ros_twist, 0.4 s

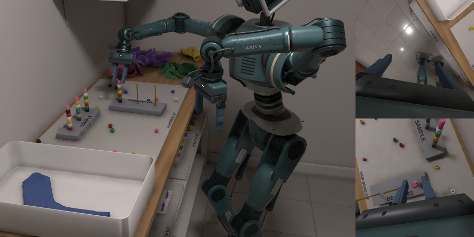R 496 -403 148, 34 37 -86, 74 -67 1, 33. L 428 311 278, 0 0 -100, 0 -100 0, 110. Base. Camera 942 1213 805, -37 -81 -46, -91 41 1

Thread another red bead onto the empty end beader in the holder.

right_twist: {linear: {x: -0.028, y: -0.098, z: 0.033}, angular: {x: 0.00, y: 0.00, z: -0.25}}
right_gripper: {position: 0.033}
left_twist: {linear: {x: 0.000, y: 0.000, z: 0.000}, angular: {x: 0.00, y: 0.00, z: 0.00}}
left_gripper: {position: 0.110}
cmd_vel: {linear: {x: 0.000, y: 0.000}, angular: {z: 0.000}}
